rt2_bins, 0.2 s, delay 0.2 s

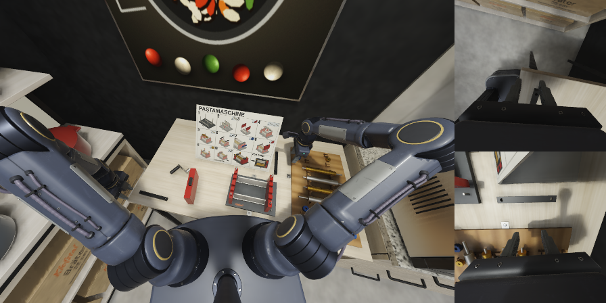R 456 -377 932, 0 1 -100, 98 -22 0, 46. L 323 451 896, 0 0 -100, 99 -16 0, 36. Base. Head -3 55. Camera 45 -4 1595, 57 -3 -82, -6 -100 0

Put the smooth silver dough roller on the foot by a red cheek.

0 128 128 128 127 128 129 149 128 128 128 128 128 128 171 128 128 128 128 128
